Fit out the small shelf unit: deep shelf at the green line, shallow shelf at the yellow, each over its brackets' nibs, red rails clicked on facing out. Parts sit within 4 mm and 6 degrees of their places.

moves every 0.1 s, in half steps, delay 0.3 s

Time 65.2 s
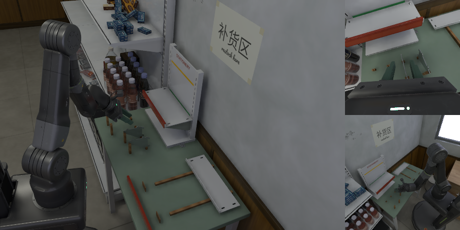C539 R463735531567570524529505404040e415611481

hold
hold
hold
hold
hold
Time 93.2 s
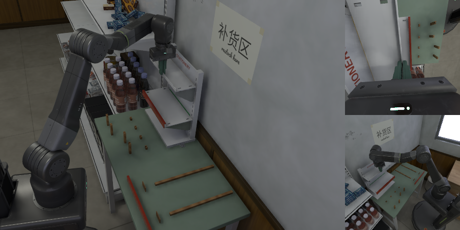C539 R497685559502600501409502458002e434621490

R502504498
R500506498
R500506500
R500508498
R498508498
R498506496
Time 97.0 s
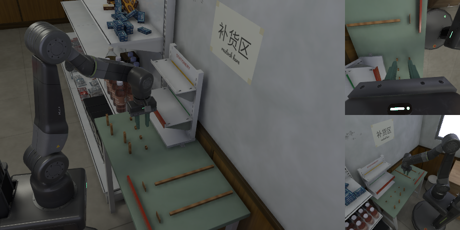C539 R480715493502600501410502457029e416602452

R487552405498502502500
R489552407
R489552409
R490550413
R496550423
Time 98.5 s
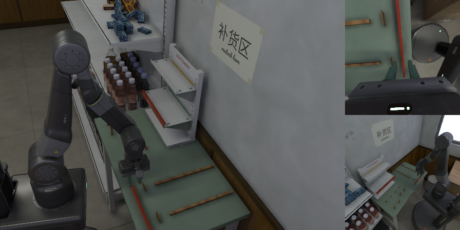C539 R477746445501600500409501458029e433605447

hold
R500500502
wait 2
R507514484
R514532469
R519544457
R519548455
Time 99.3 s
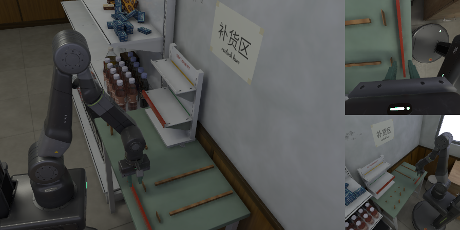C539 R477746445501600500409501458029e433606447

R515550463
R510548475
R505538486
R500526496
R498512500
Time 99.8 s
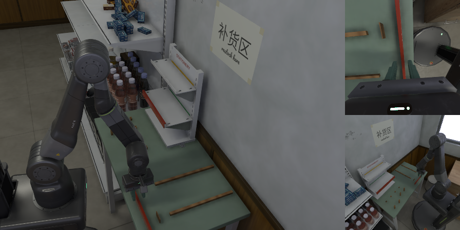C539 R481757436500600500409501458029e450612445

hold
hold
R498498500500500502470
hold
hold
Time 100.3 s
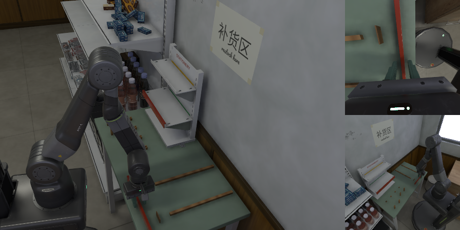C539 R482764434501600500409501458029e457617446

hold
hold
hold
R498494500
R500470500
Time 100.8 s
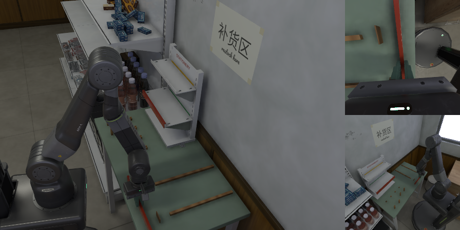C539 R482763434500600500409500458009e457617446

R500442504
R501422518
R501414538
R501422562
R502436582
R503444594
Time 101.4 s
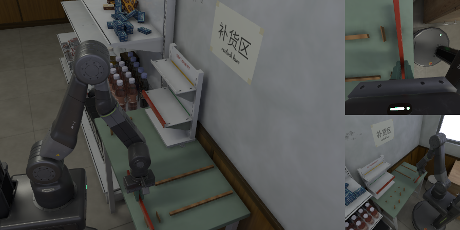C539 R482756434499600500409499458009e446610444

R503446596
R503446596502500498500
R503446596
R503446596
R505446595
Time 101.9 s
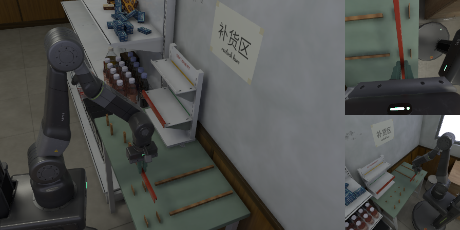C539 R483736457500600499409500458009e427604448

R505446595
R503446596
R503446596
R505446595
R505446595
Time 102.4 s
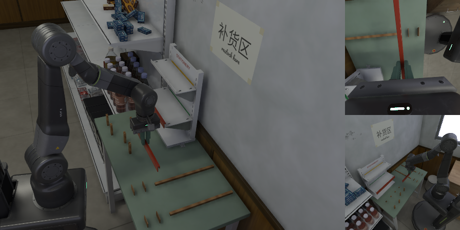C539 R484721482501600500409501458009e420603451

R503446594
R503446594
R503446592
R503446592
R503446594
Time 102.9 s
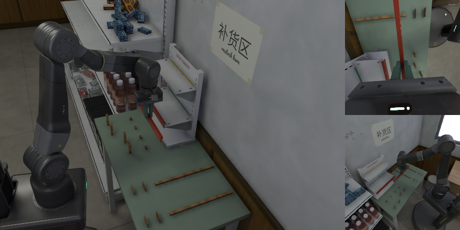C539 R485707508501600500409501458009e420604458

R503446594
R505446595
R505446593502500498500
R508450589
R522466578
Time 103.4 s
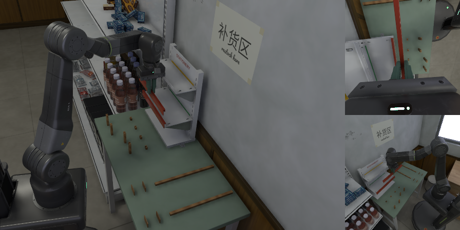C539 R486693534501600500409501458009e424608470

R539484565
R545500541
R537506521
R518504505
hold
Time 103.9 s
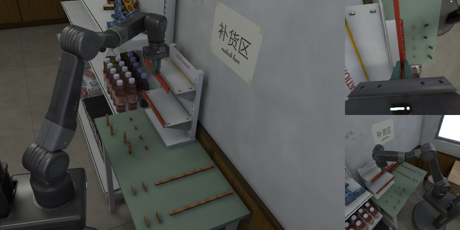C539 R492682557502600500409502458009e430618486

R498496498
hold
hold
hold
hold
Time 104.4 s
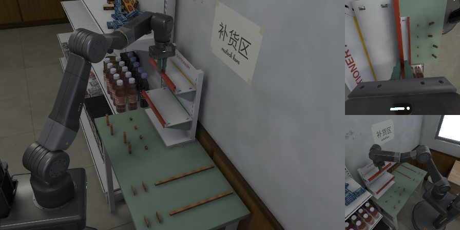C539 R497683560502600501409502458009e434621490

R496498496
R496496494
hold
hold
hold
hold
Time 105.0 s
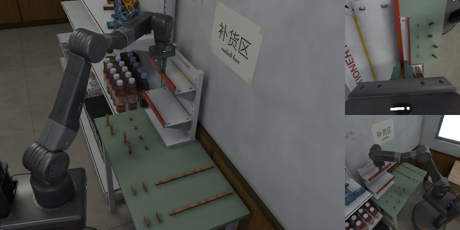C539 R497683559502600501409502458009e434621490

R502500498
R506502500
R508502501
R508502501
R504506500
R500510498
R500510498
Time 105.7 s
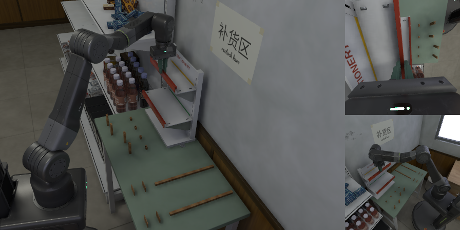C539 R498684560502600501409502458009e435622490

R500510498
R500510498502500500500
R500510498
R498510496
R498510496
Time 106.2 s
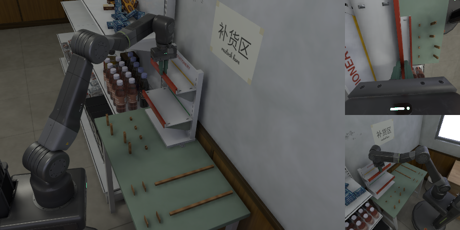C539 R498686560501600500409501458009e435623491

R498512498
R498516498
R498516498
hold
hold
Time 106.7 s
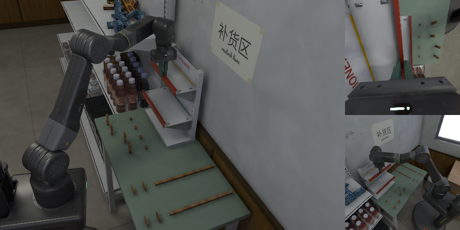C539 R498688560502600501409502458009e435622491

R498508498
R498502498500500502521
R498500496
hold
hold
hold
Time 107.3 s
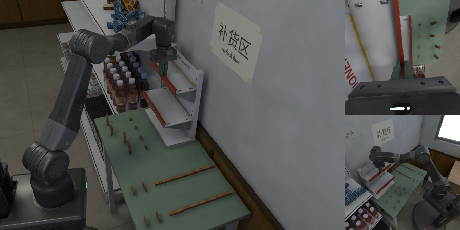C539 R498688560501600501409502458009e435622491

hold
R498492498
R498468498
R494444494502500496500
R484442479513500489500
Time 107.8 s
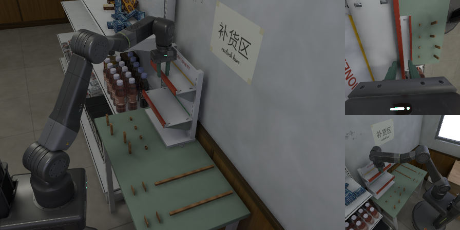C539 R498688560501600501409501458030e435622491

R471454462523500482540
R458464445532500474540
R450472438538500471540
R447474434543500467540
R449474432543500467526
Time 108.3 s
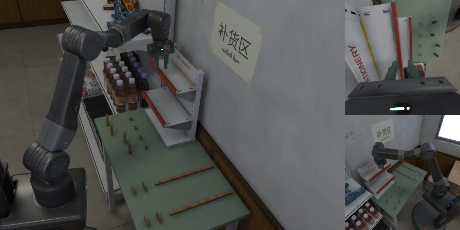C539 R495678556508599510410512459030e429614481

R449474434541500467500
R450474438538500469500
R458478445534500474500
R467482457526498480500
R484492477515498489500
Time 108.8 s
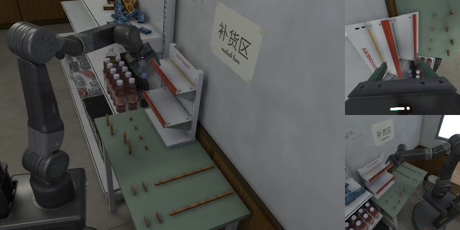C539 R482671539536582544419551471088e405600444

hold
hold
hold
R500498500
hold
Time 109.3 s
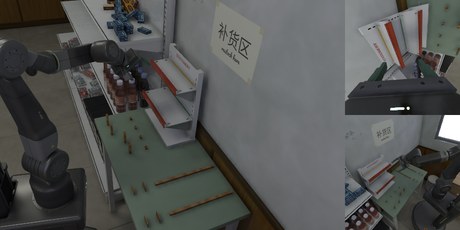C539 R475667530547565559429568482088e395600426

hold
hold
hold
hold
hold
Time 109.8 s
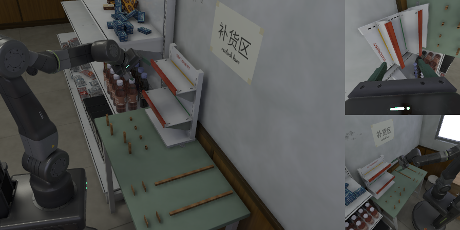C539 R475667531547566559428567482088e396600426

hold
hold
hold
hold
hold
